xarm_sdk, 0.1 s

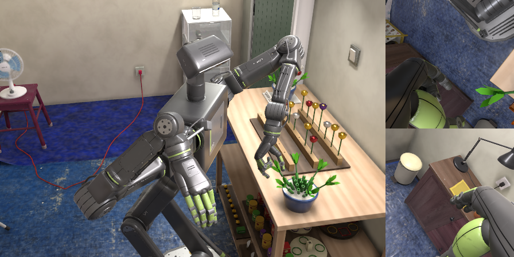R 200 -462 433, -1 0 -100, 82 -57 0, 96, tips 15 -12 123, 21 106 124, 4 106 125, -13 107 122, -28 104 102. L 319 9 227, 59 -25 -77, 80 36 49, 29, tips 15 -16 125, 15 -77 125, 7 -43 74, -10 -40 66, -21 -39 59. Base. Camera 472 -1177 1149, -31 79 -53, 93 36 -2
right.set_servo_cartesian([200.2, -461.9, 432.7, -179.8, 0.3, 55.5])
right.set_gripper_position(850)
right.move_thumb(15.0, -12.0, 123.1)
right.move_index(21.1, 105.7, 124.2)
right.move_middle(4.0, 106.3, 125.3)
right.move_ring(-12.5, 106.7, 121.6)
right.move_little(-28.1, 104.4, 102.2)
left.set_servo_cartesian([319.1, 9.3, 226.8, 147.5, 24.1, 99.5])
left.set_gripper_position(260)
left.move_thumb(14.6, -16.0, 124.5)
left.move_index(15.4, -77.4, 125.2)
left.move_middle(6.6, -43.3, 73.7)
left.move_ring(-9.9, -39.9, 65.9)
left.move_little(-21.2, -39.0, 59.3)
base.move(0.0, 0.0, 0.0)

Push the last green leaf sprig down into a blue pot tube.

right.set_servo_cartesian([200.1, -460.2, 433.2, -179.8, 0.4, 55.6])
right.move_thumb(14.9, -12.0, 123.1)
left.set_servo_cartesian([320.3, 11.6, 230.3, 148.2, 24.4, 100.5])
left.set_gripper_position(258)
left.move_thumb(14.5, -16.1, 124.5)
left.move_index(15.5, -77.5, 125.1)
left.move_middle(6.7, -43.3, 73.8)
left.move_ring(-9.9, -39.9, 65.6)
left.move_little(-21.0, -39.0, 59.3)
base.move(0.0, -0.1, 0.0)
